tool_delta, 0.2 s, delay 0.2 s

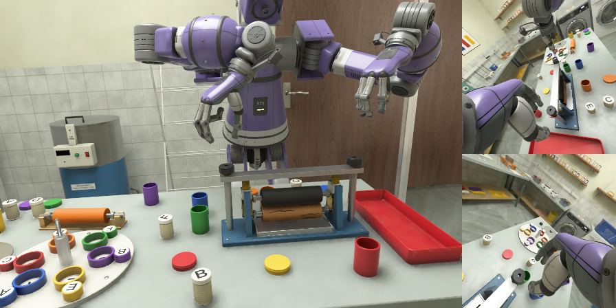R -27 147 674, 0 100 0, -94 0 -33, 44, tips 15 17 124, 24 76 126, 6 76 125, -10 40 66. L 324 112 704, 0 100 0, 82 0 57, 44, tips 15 -18 124, 24 -76 125, 7 -77 125, -10 -41 66. Base. Camera 1190, -1 28 96, 100 5 0

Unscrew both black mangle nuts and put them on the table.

R507499511500500531501t499499500i500500500m500500500r500500501 L501476523500500536499t500500500i500501500m500500500r500500500 B500500500
